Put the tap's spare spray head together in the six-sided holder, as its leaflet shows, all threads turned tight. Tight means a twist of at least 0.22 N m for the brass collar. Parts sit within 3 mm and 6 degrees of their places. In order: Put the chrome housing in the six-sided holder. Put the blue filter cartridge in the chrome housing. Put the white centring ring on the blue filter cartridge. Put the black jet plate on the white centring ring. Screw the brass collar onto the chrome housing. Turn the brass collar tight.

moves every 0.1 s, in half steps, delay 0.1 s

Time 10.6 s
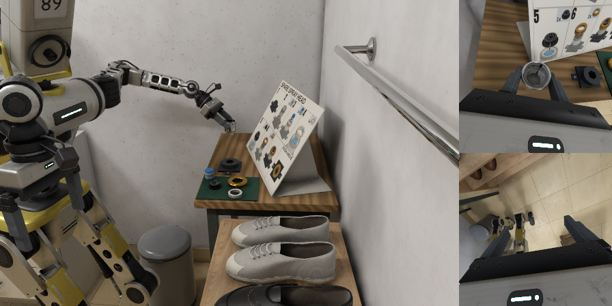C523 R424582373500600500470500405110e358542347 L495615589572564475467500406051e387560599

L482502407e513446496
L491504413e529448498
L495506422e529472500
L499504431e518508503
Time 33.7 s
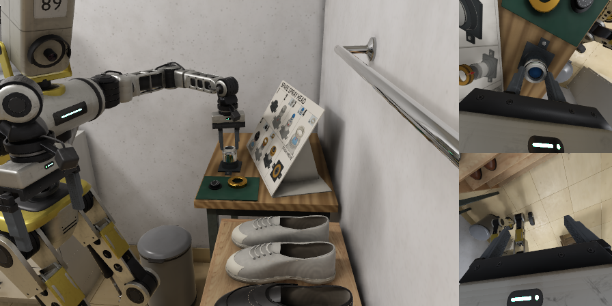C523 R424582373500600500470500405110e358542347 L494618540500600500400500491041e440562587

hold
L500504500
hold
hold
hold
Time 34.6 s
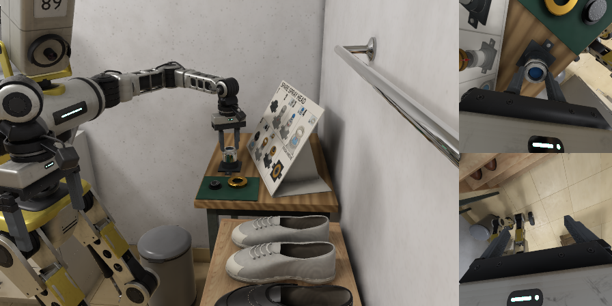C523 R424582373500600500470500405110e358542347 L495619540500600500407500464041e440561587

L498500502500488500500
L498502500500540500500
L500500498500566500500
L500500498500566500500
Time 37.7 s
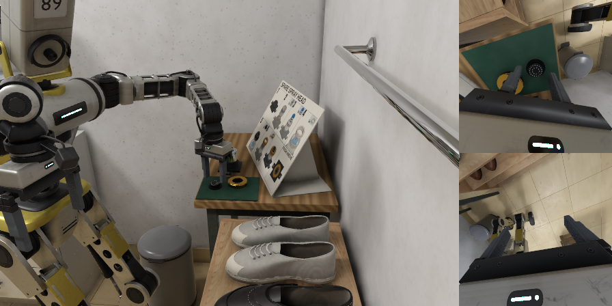C523 R424582373500600500470500405110e358542347 L483629502500600500418500557054e458566569

hold
L500514500
L500526500
L498524500
L500516500
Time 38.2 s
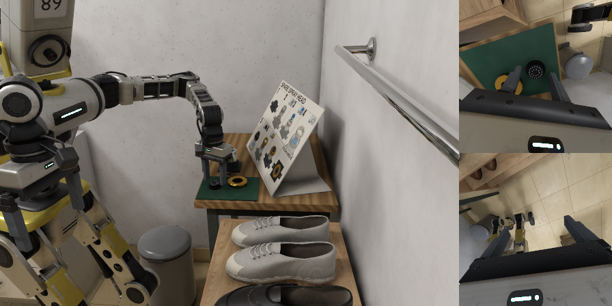C523 R424582373500600500470500405110e358542347 L483632503500600500417500556054e458568569

hold
hold
L500500500
hold
L500500500500500500467
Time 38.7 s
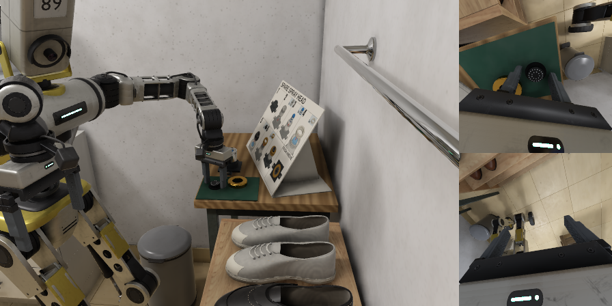C523 R424582373500600500470500405110e358542347 L483634502500600500418500557054e458568569

hold
hold
hold
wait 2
L500482500
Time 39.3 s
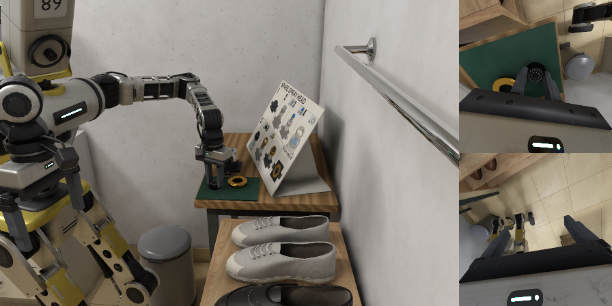C523 R424582373500600500470500405110e358542347 L483634502500600500417500557031e458568569

L500462502
L504442511
L509432524
L514434543
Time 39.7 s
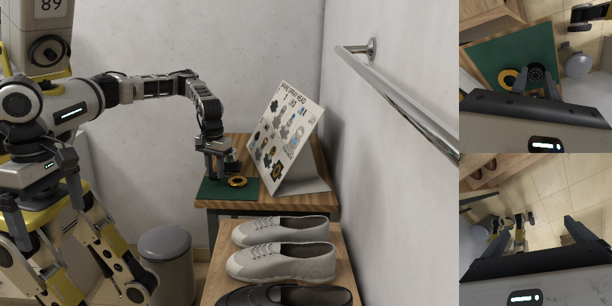C523 R424582373500600500470500405110e358542347 L483624504500600500418500557031e457566570

L518442563
L524458576
L527472583
L528486587
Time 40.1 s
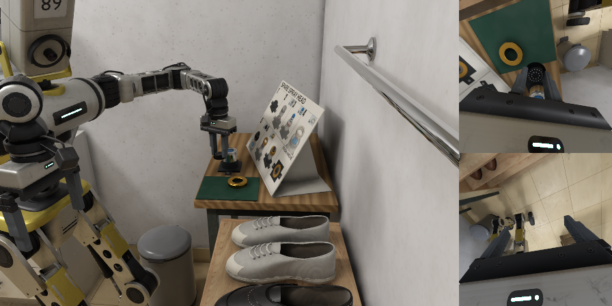C523 R424582373500600500470500405110e358542347 L488613518500600500418500557031e451561578

L528494585
L524504576
L519510561
L513516539
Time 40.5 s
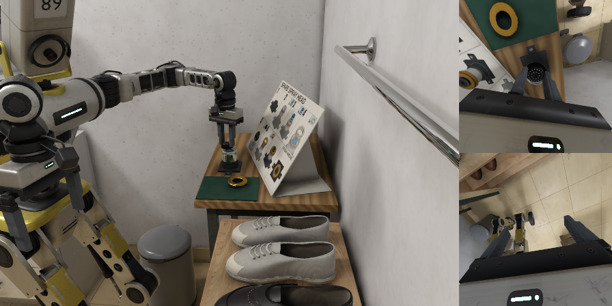C523 R424582373500600500470500405110e358542347 L493613536500600500418500557031e442561585

L507516518
L503510507
L500504502
hold
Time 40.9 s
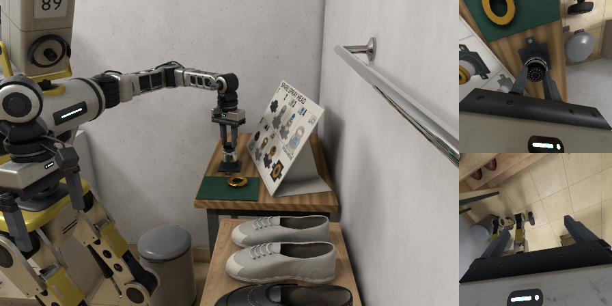C523 R424582373500600500470500405110e358542347 L494615540500600500418500557031e440561587

hold
hold
L500506500
L500510500
L500512500
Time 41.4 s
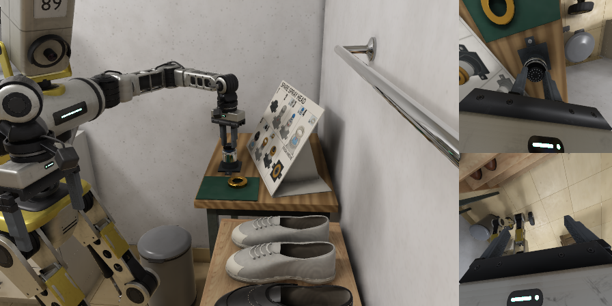C523 R424582373500600500470500405110e358542347 L494616540500600500417500557031e440562587

L500510500
L500506500
L500504500
hold
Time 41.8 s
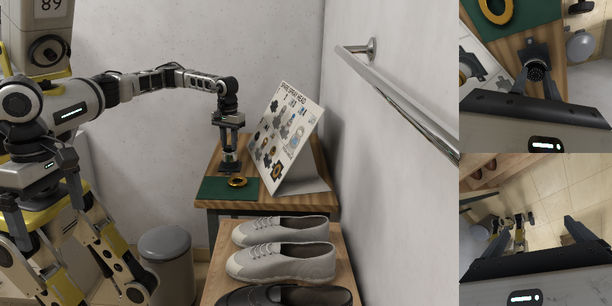C523 R424582373500600500470500405110e358542347 L494618540500600500417500556031e440562587

hold
L500500500500500500512
hold
hold
hold
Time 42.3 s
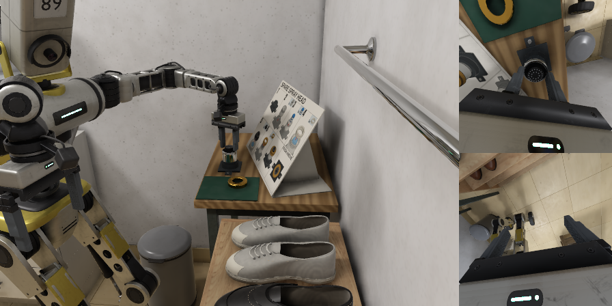C523 R424582373500600500470500405110e358542347 L494618540500600500417500556043e440562587

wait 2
L501482496
L503466486500496500540e509488496
L509470457500476500500e531490480
L514484427500450500500e550494463
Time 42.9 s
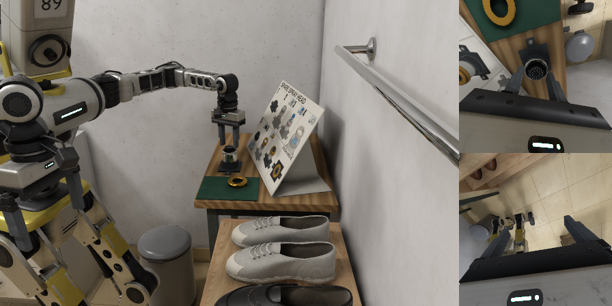C523 R424582373500600500470500405110e358541347 L495614538500600500417500555060e441561586

L518498408500426500500e559500450
L519510404500410500500e561502441
L518530408500402500500
L517546416500400500500
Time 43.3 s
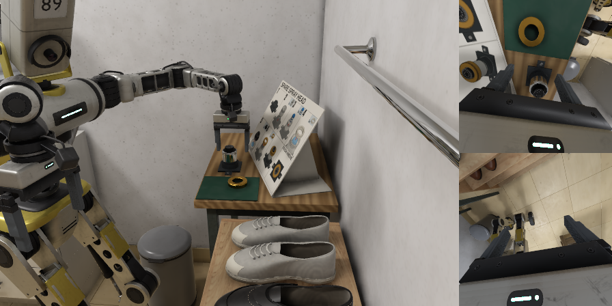C523 R424582373500600500470500405110e358542347 L498613520500600500400500508083e453560576

L512558439500400498500
L507558465500402498500
L503546486498416498500
L501532496498436500500
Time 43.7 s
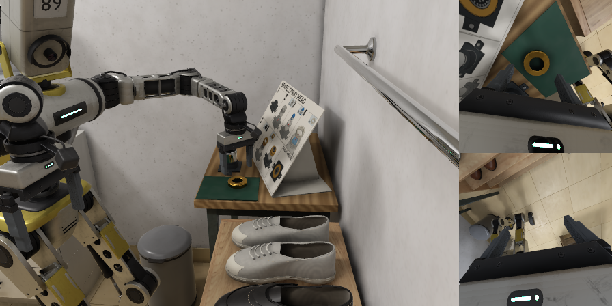C523 R424582373500600500470500405110e358542347 L501625507500600501421500438083e460565566

L500516498500464500500
L500504498
hold
hold
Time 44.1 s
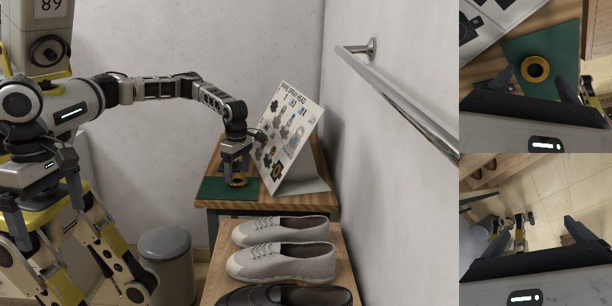C523 R424582373500600500470500405110e358542347 L501629506500600500444500417083e461567565

hold
hold
L500514502
L500528502
L500530502
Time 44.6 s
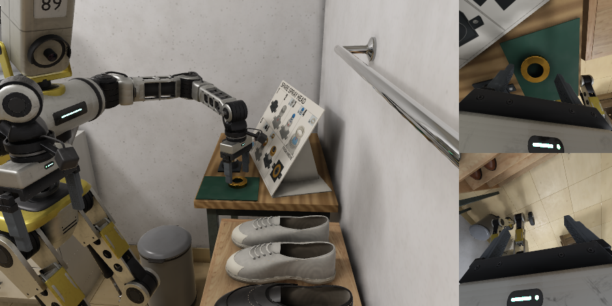C523 R424582373500600500470500405110e358542347 L501629506500600500443500418083e461568565

L500520500498500500500
L498510500
hold
hold
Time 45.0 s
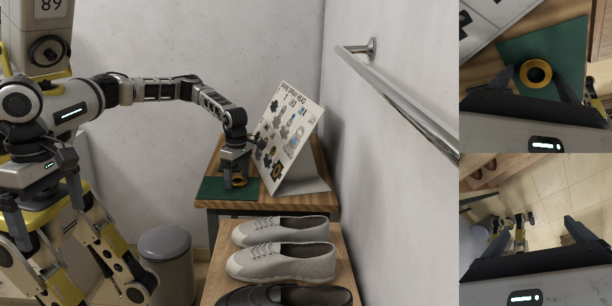C523 R424582373500600500470500405110e358542347 L501635506500600500443500418083e460569565

hold
L500500500500500500469
hold
hold
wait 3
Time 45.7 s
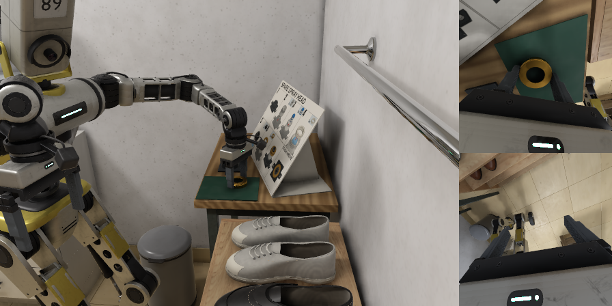C523 R424582373500600500470500405110e358542347 L501635506500600500443500418062e460569565

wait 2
L500488500
L502472500500496500500
L502456502500476500500e499478506
L499448506500452500500e499476506
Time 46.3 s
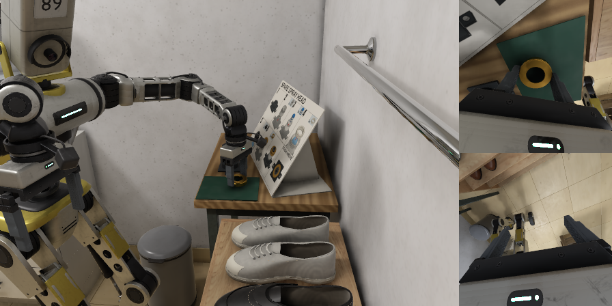C523 R424582373500600500470500405110e358542347 L501632506500600499444500417062e460568566

L497444514500428500500e493478513
L495442524500412500500e488478520
L493448535502404502500
L492454541502404502500
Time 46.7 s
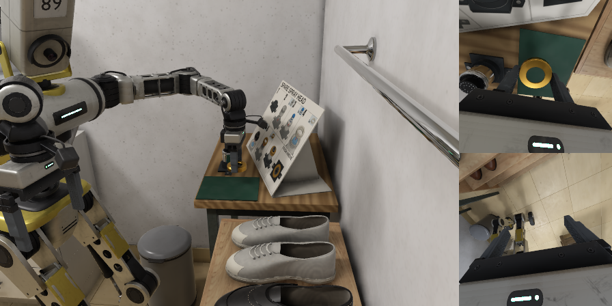C523 R424582373500600500470500405110e358542347 L500620509501600499491499400062e459563569

L490462549500404500500
L489472555500404500500
L490482561500404500500
L488488561500404502500
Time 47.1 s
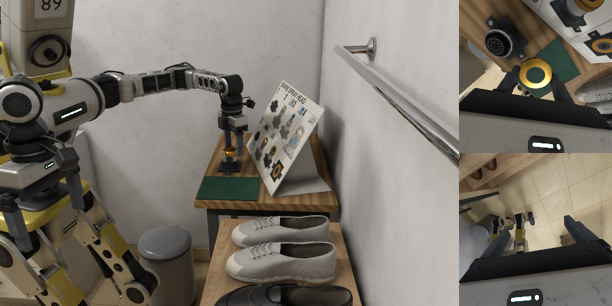C523 R424582373500600500470500405110e358542347 L498612520501600500559499419062e453561576

L488494563500404502500
L488500561502404500500
L490508553502404500500
L492512541500406500500
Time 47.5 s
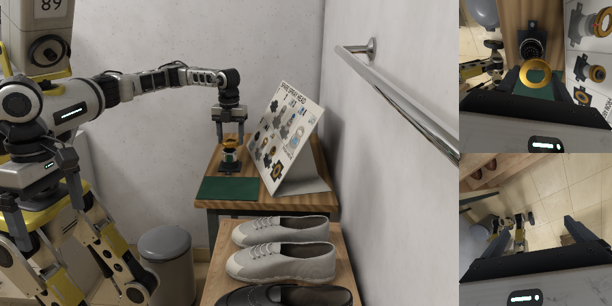C523 R424582373500600500470500405110e358542347 L496610533500600500598500479062e444561584

L497514524500420500500
L500514510500438500500
L499510504500464500500
L500502502
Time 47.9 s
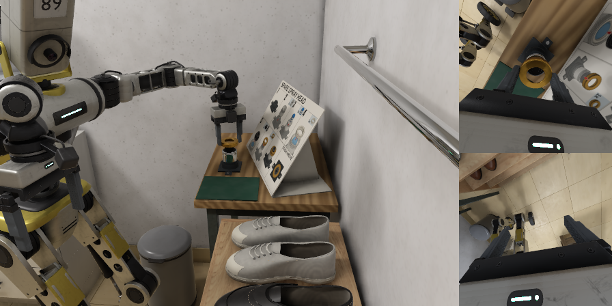C523 R424582373500600500470500405110e358542347 L495613539500600500593500538062e440561587

hold
hold
hold
L500510500
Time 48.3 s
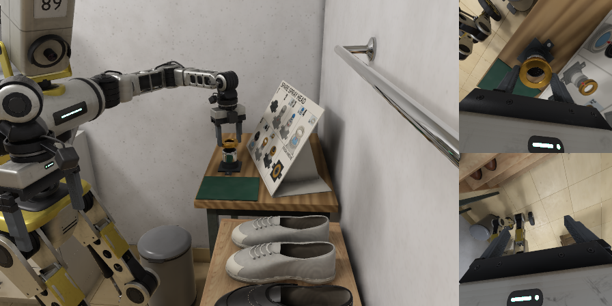C523 R424582373500600500470500405110e358542347 L495614539500600500590500543062e440562587

L500518500e502496500
L498522500
L500518500
L498516500
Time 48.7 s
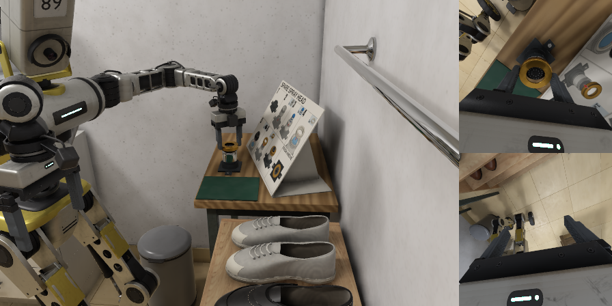C523 R424582373500600500470500405110e358541347 L495617539500600500590500543062e440561587

L500512500
L500508500
L500506500
L500504500
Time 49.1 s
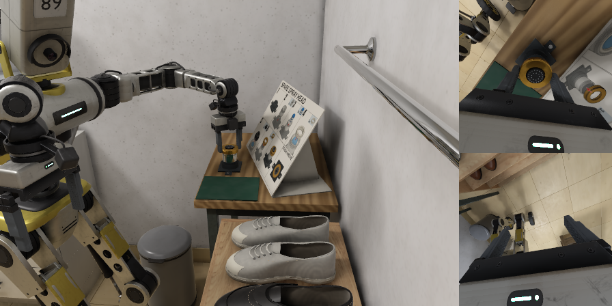C523 R424582373500600500470500405110e358542347 L495620539500600500590500543062e440562587

hold
hold
L500502500500544502500
L498502500500590500500
L498502500500608500500
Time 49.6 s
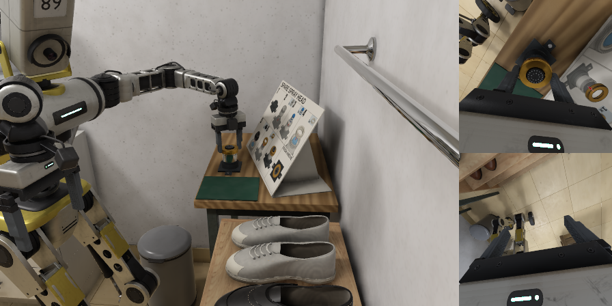C523 R424582373500600500470500405110e358542347 L495620539500600500595500531062e440562587

L498502500500610500500
L500502500500608500500
L500502500500608500500
L500502500500610500500
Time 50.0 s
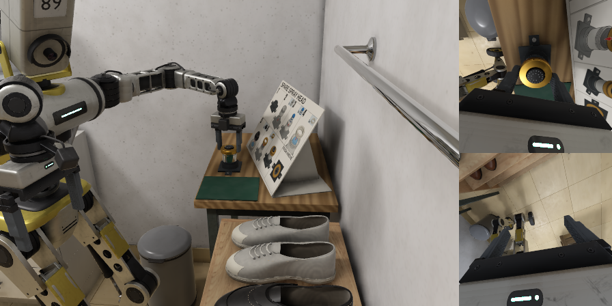C523 R424582373500600500470500405110e358542347 L494620539500600500592500461062e440562587

L500502500500610500500e500494502
L500502500498608498500
L500502500498608498500
L500502500500610500500
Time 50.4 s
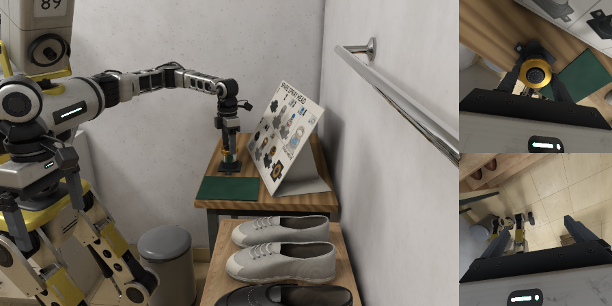C523 R424582373500600500470500405110e358541347 L494620540499600500535500406062e440562587

L500502500500610500500
L500502500498608500500
L500502500498608500500
L500502500500610500500
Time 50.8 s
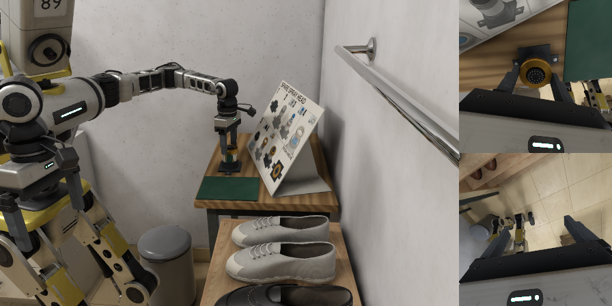C523 R424582373500600500470500405110e358541347 L494620540500600500447500415062e440562587

L502502500500610500500
L502502500500608500500e502494500
L502502500500608500500
L502502498500610500500
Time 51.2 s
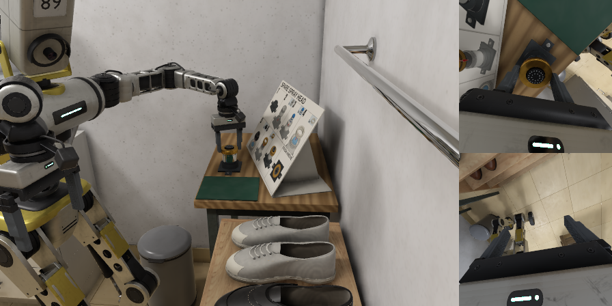C523 R424582373500600500470500405110e358541347 L494620540500600500404500471062e440562587

L502502498500610500500
L502502498498608500500
L502502498498608500500
L502502498498608500500
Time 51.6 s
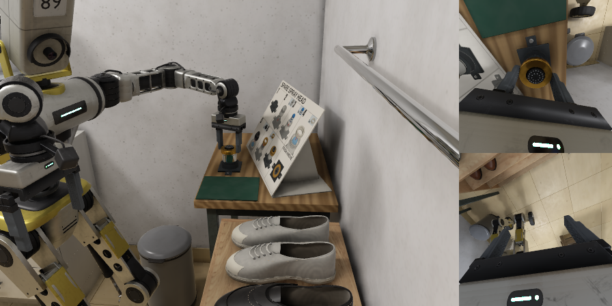C523 R424582373500600500470500405110e358541347 L494620540500600501413500550062e440562587

L502502498498610500500
L502502498498610500500
L500502498498608498500e502494500
L501502496498608498500
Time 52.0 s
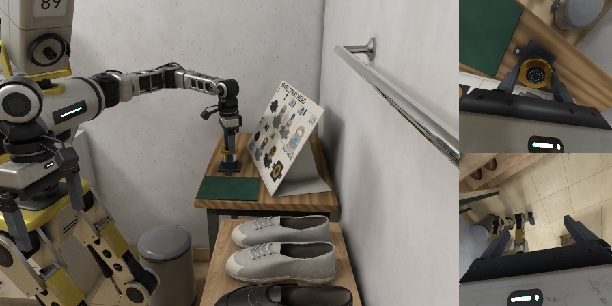C523 R424582373500600500470500405110e358541347 L495620540499600500487500599062e440562587

L501502496498602500500
L500502498498564500500
L500502498498524500500
hold
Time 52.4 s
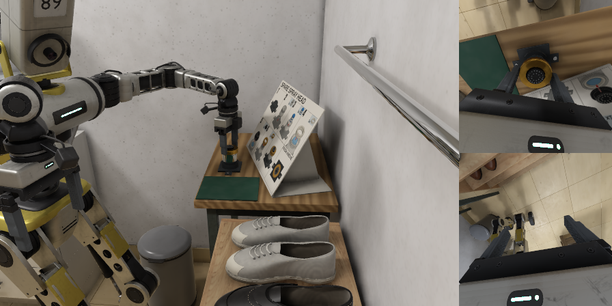C523 R424582373500600500470500405110e358541347 L495620540500600500552500586062e440562587

hold
L500502498500498502511
hold
hold
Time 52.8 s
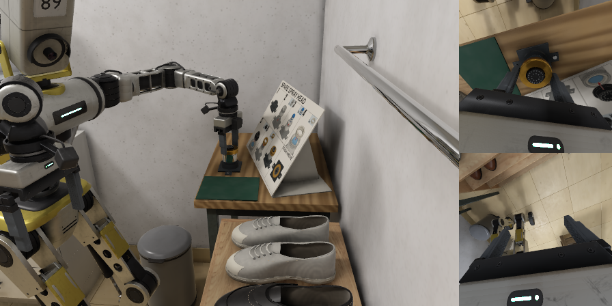C523 R424582373500600500470500405110e358541347 L495620540500600500554500584069e440562587

hold
L500500500500492500500
L500500500500454500500
L500498500500412500500
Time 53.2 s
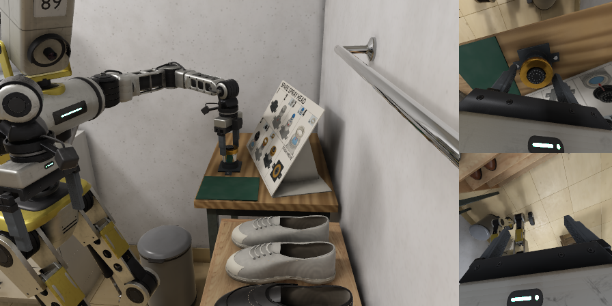C523 R424582373500600500470500405110e358541347 L495620539500600500551500586073e440562587

L500498502500392500500
L500498502500390500500
L500500500500390500500
L500500500500388500500e500496502
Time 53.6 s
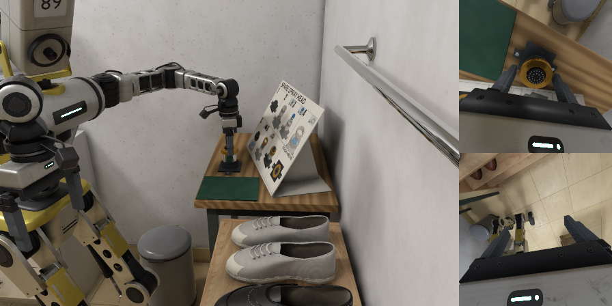C523 R424582373500600500470500405110e358541347 L495620540500600500481500598073e440562587

L500500500500388500500
L500498500500388500500
L498500500502390500500
L500500500502390500500
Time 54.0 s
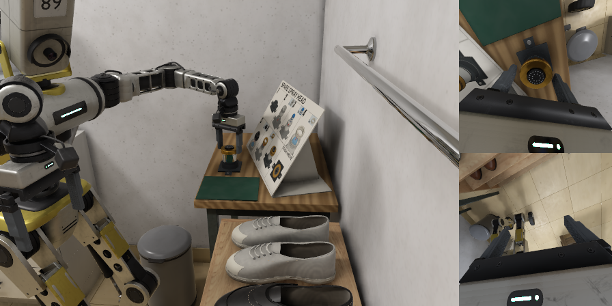C523 R424582373500600500470500405110e358541347 L494620540500600500414500552073e440562587

L500500500500388500500
L500500500500388500500
L500500500500390500500e500494502
L500500500500390500500
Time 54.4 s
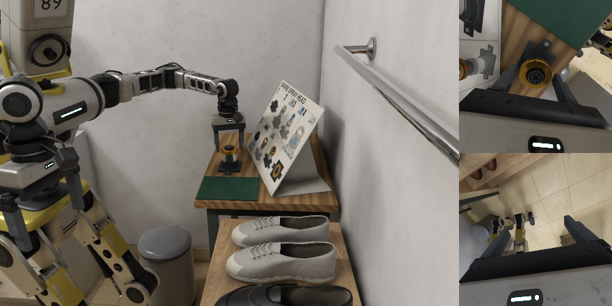C523 R424582373500600500470500405110e358541347 L494620540500600500402500481073e440562587

L500500500500388500500
L500502500500388500500
L500500500500390500500
L500500500500390500500
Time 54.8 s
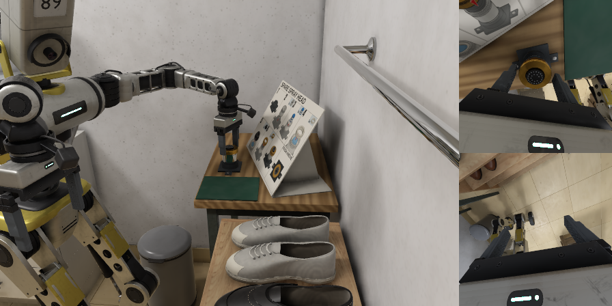C523 R424582373500600500470500405110e358541347 L494620540500600500457500410073e440562587

L500500500502388500500
L500500500502388500500
L500500500500390500500e502494502
L500500500500390500500
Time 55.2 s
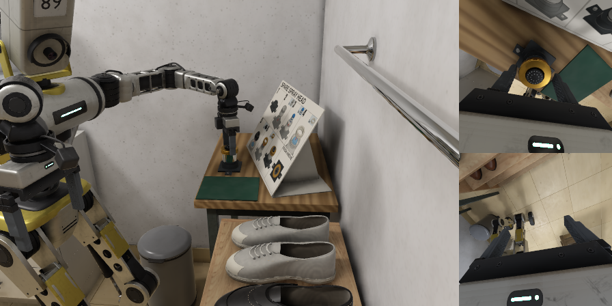C523 R424582373500600500470500405110e358541347 L494620540500600500528500404073e440563587

L500498500500388500500
L500500500500396500500
L500500500500436500500
L500500500500476500500
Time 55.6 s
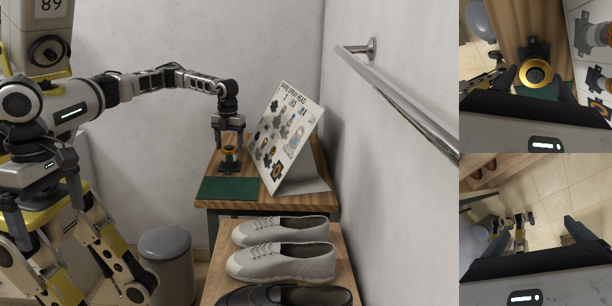C523 R424582373500600500470500405110e358542347 L494620540500600500593500464073e440562587

hold
L500500500500502500472
hold
hold
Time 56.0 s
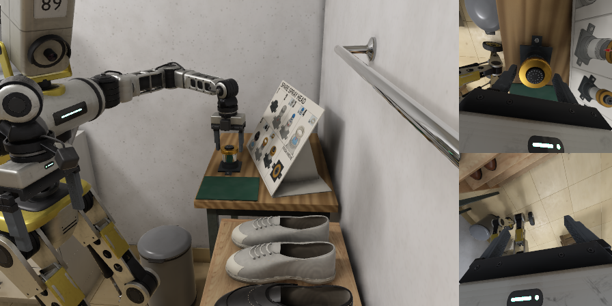C523 R424582373500600500470500405110e358542347 L494620540500600500596500474069e440562587

L500502500500500500500
L500502500500506500500
L500502500500546500500
L500502500500588500500
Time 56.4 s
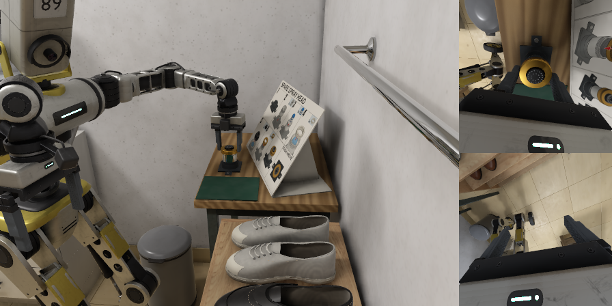C523 R424582373500600500470500405110e358542347 L494620540500600500595500468061e440562587

L500502500500608500500
L500502500500610500500
L502502500500610500500
L502502498500612500500e502496500
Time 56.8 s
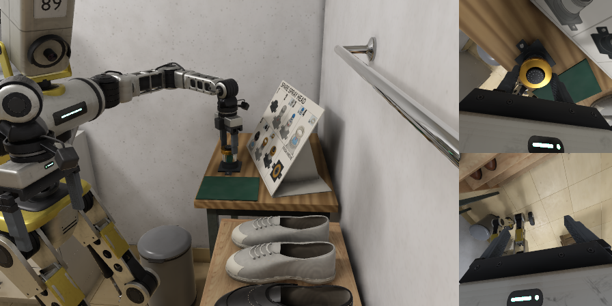C523 R424582373500600500470500405110e358542347 L494620540500600500544500410061e440562587

L502502498500612500500
L502502498498610500500
L500502498498610500500
L500502498498612500500
